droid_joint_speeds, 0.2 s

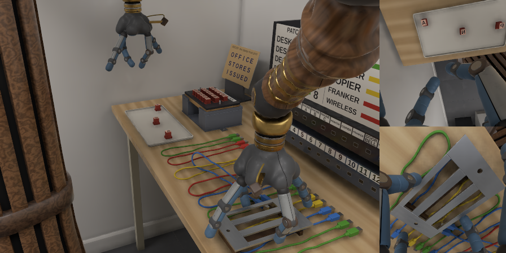R joints 101 79 -146 127 40 -58 -22, 265 -451 44, 0 -1 -100, 34 94 -1, 106, tips 0 -63 179, 126 0 172, 0 63 179, -126 0 172. L joints -57 87 119 134 -66 -72 25, 452 262 224, 0 0 -100, 28 -96 0, 22, tips 0 21 179, 146 0 158, 0 -21 179, -146 0 157. Torso joints 517. Camera -273 -792 550, 62 66 -42, 73 -69 0

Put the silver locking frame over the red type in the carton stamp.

[-0.23, -0.04, 0.26, 0.31, 0.11, -0.40, 0.54, 0.53, 0.000, 0.000, 0.000, -0.022, 0.000, 0.011, 0.000, 0.000, 0.000, 0.022, 0.000, 0.011, 0.00, 0.00, 0.01, 0.00, 0.01, 0.00, 0.00, 0.89, 0.000, 0.000, 0.000, 0.000, 0.000, 0.000, 0.000, 0.000, 0.000, 0.000, 0.000, 0.000, 0.003]
